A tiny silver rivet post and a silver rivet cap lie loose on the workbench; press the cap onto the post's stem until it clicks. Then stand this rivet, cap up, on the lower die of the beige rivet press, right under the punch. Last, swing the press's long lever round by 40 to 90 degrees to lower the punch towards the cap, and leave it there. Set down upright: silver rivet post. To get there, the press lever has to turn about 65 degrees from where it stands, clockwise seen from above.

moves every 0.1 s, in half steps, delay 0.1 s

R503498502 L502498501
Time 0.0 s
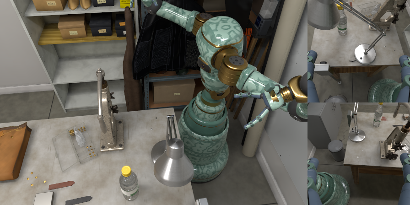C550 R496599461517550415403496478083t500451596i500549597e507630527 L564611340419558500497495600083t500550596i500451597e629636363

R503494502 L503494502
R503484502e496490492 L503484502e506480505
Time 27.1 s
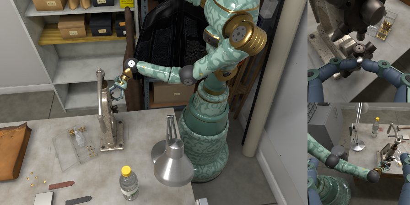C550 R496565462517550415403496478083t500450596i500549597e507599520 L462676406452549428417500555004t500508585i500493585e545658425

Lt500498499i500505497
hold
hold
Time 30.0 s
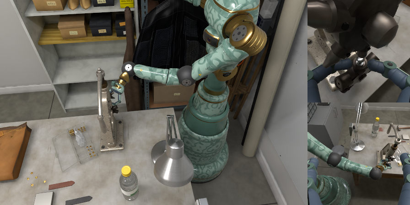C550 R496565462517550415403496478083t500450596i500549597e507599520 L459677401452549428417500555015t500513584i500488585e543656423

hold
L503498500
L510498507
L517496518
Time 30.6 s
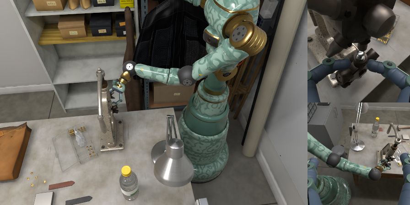C550 R496565462517550415403496478083t500450596i500549597e507599520 L461677404452549428417500555015t500513584i500487585e545658425

L550494527
L561492516e546532505
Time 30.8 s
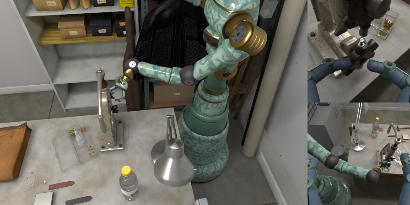C550 R496565462517550415403496478083t500450596i500549597e507599520 L464677407452549428417500555015t500513584i500487585e547659426

L553494503
L537496498
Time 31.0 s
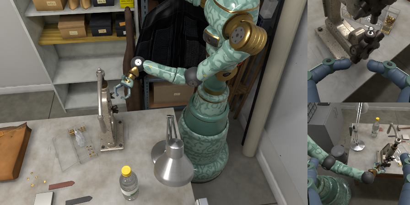C550 R496565462517550415403496478083t500450596i500549597e507599520 L472676410452549428417500555015t500513584i500487585e555664427

L520498497
L508498499
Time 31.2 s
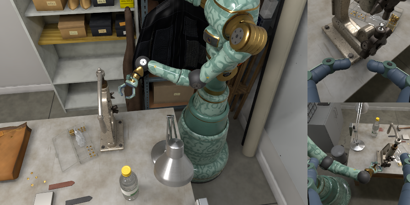C550 R496565462517550415403496478083t500450596i500549597e507599520 L475676409452549428417499555015t500513584i500487585e557665427

L503498500
hold
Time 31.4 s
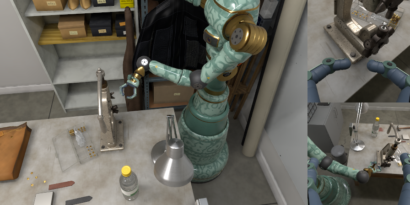C550 R496565462517550415403496478083t500450596i500549597e507599520 L475676409452549428417500555015t500513584i500487585e557665427

L504496498t500495500i500505500
L510486493505498506500
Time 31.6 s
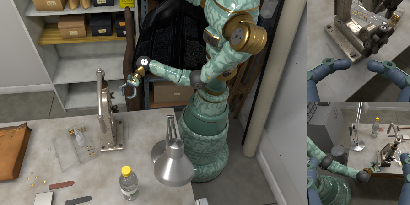C550 R496565462517550415403496478083t500450596i500549597e507599520 L475676409452549428417500555015t500513584i500488585e557665427

L520474487511498516500t500495500i500505500
L530462483515498524500t500497500i500506500e528516486
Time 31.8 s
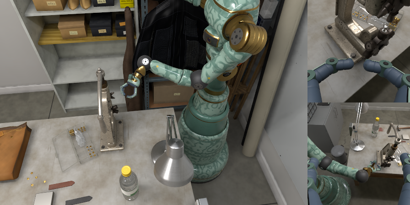C550 R496565462517550415403496478083t500450596i500549597e507599520 L476674409451550429416495554007t500509584i500491585e557666427

L538452479518498529500t500497500i500506500e531518478
L535450477520498530500t500497500i500506500
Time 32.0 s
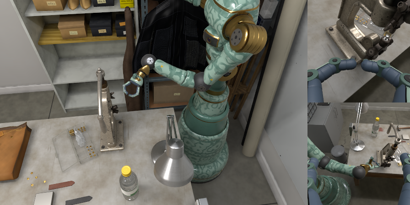C550 R496565462517550415403496478083t500450596i500549597e507599520 L480668406445549432417480553001t500507584i500495585e563669424

L528452473519498532500t500497500
L520454470519498532500t500496500
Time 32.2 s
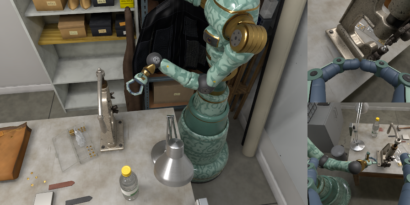C550 R496565462517550415403496478083t500450596i500549597e507599520 L483663404440547435420467550000t500506585i500497586e566670424

L513456467522498531500t500499499i500505497
L507458465522496531500t500498498i500506496
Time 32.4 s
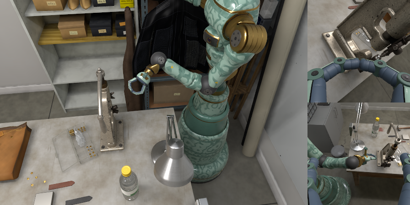C550 R496565462517550415403496478083t500450596i500549597e507599520 L484658400435544438425454547000t500505585i500497586e567670423

L502458464519496532500e498500483
L499458462519498532500
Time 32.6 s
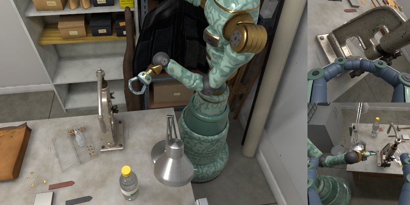C550 R496565462517550415403496478083t500450596i500549597e507599520 L484653396431541441430442541000t500505584i500498585e567671421

L496460459519498532500e489498494
L493462460520498530500e484496501
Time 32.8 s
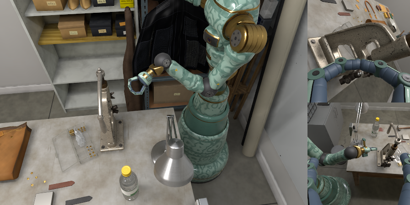C550 R496565462517550415403496478083t500450596i500549597e507599520 L484649392426536443438431536000t500505584i500498585e566670420

L490462460521498531500e481492508
L491462458520496533500e478490513
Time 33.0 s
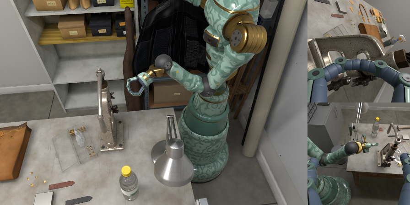C550 R496565462517550415403496478083t500450596i500549597e507599520 L482645388423532445446421530000t500505584i500498585e565670421

L491462458519496532500
L489462459520498530500i500504497
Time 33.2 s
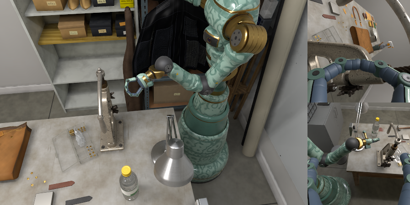C550 R496565462517550415403496478083t500450596i500549597e507599520 L481642384421528446453415525000t500505584i500498585e564669422

L484462455520498530500e468484493
L472464451516498525500t500498498e454478498
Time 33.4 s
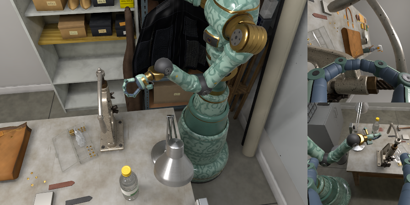C550 R496565462517550415403496478083t500450596i500549597e507599520 L479637378418521447466407516000t500505584i500498585e559667421

L461468453511498518500e448474486
L461478463507498510500
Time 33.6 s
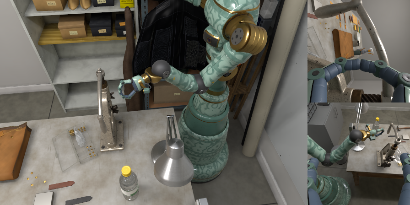C550 R496565462517550415403496478083t500450596i500549597e507599520 L474633373417518448473404511000t500505584i500498585e554665419

L471488476502500504500t500499499
L486494489i500503498e481488498
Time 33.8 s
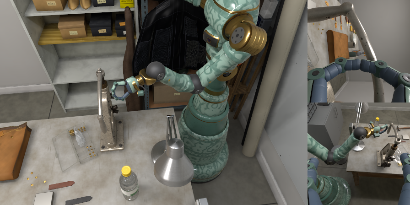C550 R496565462517550415403496478083t500450596i500549597e507599520 L470632370416517448474404510000t500506584i500498585e550663418

hold
hold
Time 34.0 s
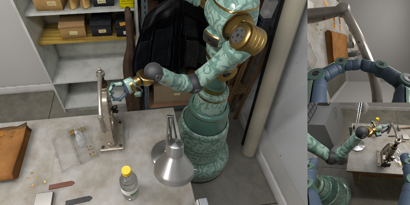C550 R496565462517550415403496478083t500450596i500549597e507599520 L470631370416517448474404510000t500506584i500498585e550662418

hold
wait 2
L493498492
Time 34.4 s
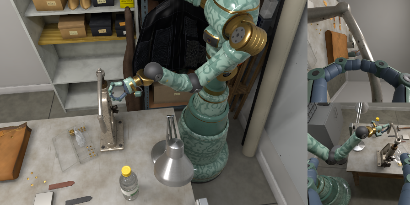C550 R496565462517550415403496478083t500450596i500549597e507599520 L470632370416517448474404510000t500506584i500498585e549662418

L482498487
L478498483e477482498
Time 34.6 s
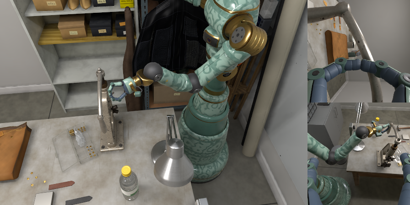C550 R496565462517550415403496478083t500450596i500549597e507599520 L469632370416517448474404510000t500506584i500498585e549662418

L476498485e475480504
L476498489500506500500e482484491
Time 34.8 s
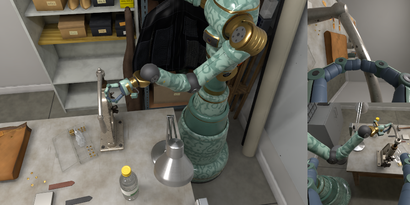C550 R496565462517550415403496478083t500450596i500549597e507599520 L465631368416517448474404510000t500506584i500498585e545659418

L476498492500514500500e486490475
L470500493500520500500e487488470
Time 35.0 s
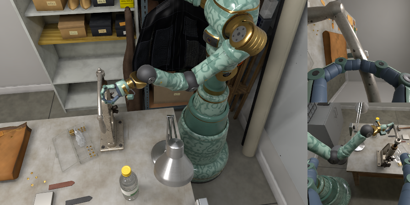C550 R496565462517550415403496478083t500450596i500549597e507599520 L463631367415517451474404511000t500506584i500498585e544658415

L464502495500524500500t500493495i500511491e483484470
L460502500500526500500t500491493i500513488
